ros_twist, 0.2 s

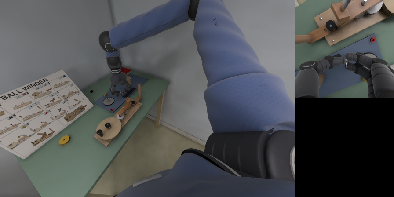R 712 -116 82, 0 1 -100, -5 100 1, 3, tips 0 -15 158, 15 10 160, -15 11 160. Base. Camera 130 -42 577, 63 -32 -70, -45 -89 0

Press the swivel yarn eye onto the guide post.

twist: {linear: {x: 0.001, y: -0.002, z: 0.218}, angular: {x: -0.02, y: 0.00, z: 0.35}}
gripper: {position: 0.000}
thumb: {thumb_x: 0.000, thumb_y: 0.005, thumb_z: 0.000}
index: {index_x: 0.000, index_y: 0.000, index_z: 0.000}
middle: {middle_x: 0.000, middle_y: 0.000, middle_z: 0.000}
cmd_vel: {linear: {x: 0.000, y: 0.000}, angular: {z: 0.00}}
